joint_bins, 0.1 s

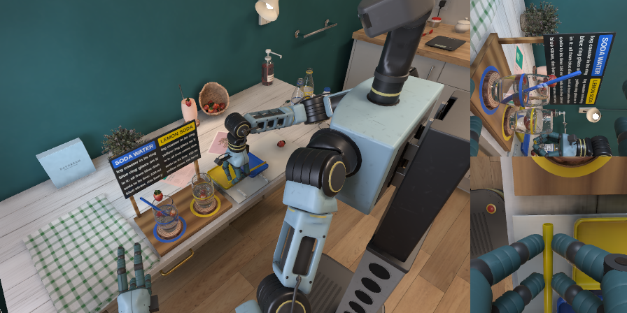R joints 56 -7 -71 75 -128 95 -101, 415 124 91, 1 8 -100, 99 -11 0, 3, tips 18 -10 131, 19 9 131, -19 9 131, -19 -10 131. L joints -21 34 58 69 122 -90 85, 339 569 165, 86 -51 -7, 3 -8 100, 112, tips 19 66 131, 19 -66 131, -19 -66 131, -19 66 131. Torso joints 711. Base. Camera -102 639 823, 54 -54 -65, -73 -68 -4

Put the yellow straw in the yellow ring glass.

126 134 138 141 133 115 125 0 128 128 128 128 128 128 128 128 128 128 128 128 128 128 128 128 128 128 128 255 128 128 128 128 128 128 128 128 128 128 128 128 128 128 128 128
